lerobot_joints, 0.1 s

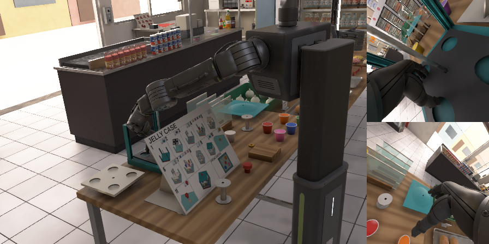R joints -21 79 18 133 55 -67 44, 421 -341 294, 0 0 -100, 100 -1 0, 81, tips 13 -10 103, 18 89 104, 3 90 105, -11 90 102, -24 88 86. L joints 62 42 -100 51 139 -41 -103, 567 286 44, 17 4 -98, -23 97 0, 57, tips 12 -4 104, 18 -73 106, 4 -73 105, -10 -64 102, -23 -68 92. Torso joints 850. Base. Camera -721 1066 763, 74 -56 -37, -62 -78 -8
{"right_j1.pos": -20.9, "right_j2.pos": 78.8, "right_j3.pos": 17.9, "right_j4.pos": 133.1, "right_j5.pos": 55.4, "right_j6.pos": -66.8, "right_j7.pos": 43.7, "right_grip.pos": 100, "right_thumb_x.pos": 12.6, "right_thumb_y.pos": -10.4, "right_thumb_z.pos": 103.3, "right_index_x.pos": 17.7, "right_index_y.pos": 89.0, "right_index_z.pos": 104.3, "right_middle_x.pos": 3.3, "right_middle_y.pos": 89.6, "right_middle_z.pos": 105.3, "right_ring_x.pos": -10.5, "right_ring_y.pos": 89.9, "right_ring_z.pos": 102.2, "right_little_x.pos": -23.7, "right_little_y.pos": 87.9, "right_little_z.pos": 85.8, "left_j1.pos": 62.0, "left_j2.pos": 41.8, "left_j3.pos": -99.7, "left_j4.pos": 51.5, "left_j5.pos": 139.5, "left_j6.pos": -40.6, "left_j7.pos": -103.3, "left_grip.pos": 70, "left_thumb_x.pos": 11.6, "left_thumb_y.pos": -4.0, "left_thumb_z.pos": 104.2, "left_index_x.pos": 17.8, "left_index_y.pos": -73.3, "left_index_z.pos": 105.7, "left_middle_x.pos": 3.8, "left_middle_y.pos": -73.1, "left_middle_z.pos": 105.2, "left_ring_x.pos": -10.4, "left_ring_y.pos": -63.9, "left_ring_z.pos": 101.7, "left_little_x.pos": -23.4, "left_little_y.pos": -67.6, "left_little_z.pos": 92.0, "t1.pos": 849.6, "forward.pos": 0.0, "left.pos": 0.0, "turn_left.pos": 0.0}

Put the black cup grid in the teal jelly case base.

{"right_j1.pos": -20.9, "right_j2.pos": 78.8, "right_j3.pos": 18.0, "right_j4.pos": 133.2, "right_j5.pos": 55.4, "right_j6.pos": -66.8, "right_j7.pos": 43.7, "right_grip.pos": 100, "right_thumb_x.pos": 12.5, "right_thumb_y.pos": -10.3, "right_thumb_z.pos": 103.3, "right_index_x.pos": 17.8, "right_index_y.pos": 89.0, "right_index_z.pos": 104.3, "right_middle_x.pos": 3.3, "right_middle_y.pos": 89.6, "right_middle_z.pos": 105.3, "right_ring_x.pos": -10.6, "right_ring_y.pos": 89.9, "right_ring_z.pos": 102.2, "right_little_x.pos": -23.7, "right_little_y.pos": 87.8, "right_little_z.pos": 85.8, "left_j1.pos": 63.1, "left_j2.pos": 42.9, "left_j3.pos": -100.3, "left_j4.pos": 53.6, "left_j5.pos": 138.6, "left_j6.pos": -40.1, "left_j7.pos": -101.6, "left_grip.pos": 73, "left_thumb_x.pos": 11.6, "left_thumb_y.pos": -3.0, "left_thumb_z.pos": 104.2, "left_index_x.pos": 17.8, "left_index_y.pos": -75.4, "left_index_z.pos": 105.7, "left_middle_x.pos": 3.8, "left_middle_y.pos": -74.7, "left_middle_z.pos": 105.1, "left_ring_x.pos": -10.4, "left_ring_y.pos": -66.4, "left_ring_z.pos": 102.0, "left_little_x.pos": -23.4, "left_little_y.pos": -70.6, "left_little_z.pos": 92.0, "t1.pos": 849.6, "forward.pos": -0.1, "left.pos": 0.2, "turn_left.pos": 0.0}
